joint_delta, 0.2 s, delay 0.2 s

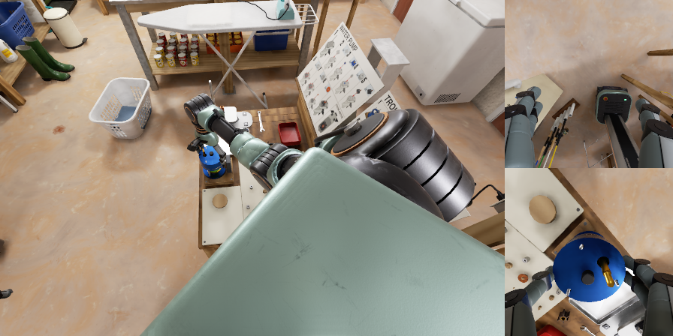R joints 28 14 61 12 -90 -13, 559 -359 951, 0 0 -100, 99 11 0, 87, tips 0 -53 146, 12 52 147, -12 51 147. L joints 29 15 84 14 -114 88, 552 337 1086, 0 0 -100, 0 -100 0, 126, tips 0 75 145, 12 -74 147, -12 -74 147. Torso joints 926. Base. Head -50 57. Camera 100 -54 1674, 35 -42 -84, -76 -64 0

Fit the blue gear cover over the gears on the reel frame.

R500500498500502500524t500485501i500516501m500516501 L500500499500500500500 B500500500
